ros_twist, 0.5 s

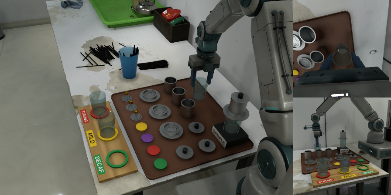R 588 -56 87, 0 0 -100, -3 -100 0, 59. Camera -229 427 743, 74 -23 -63, -29 -96 2

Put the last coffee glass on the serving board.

twist: {linear: {x: -0.009, y: 0.013, z: 0.094}, angular: {x: 0.00, y: 0.00, z: 0.00}}
gripper: {position: 0.055}
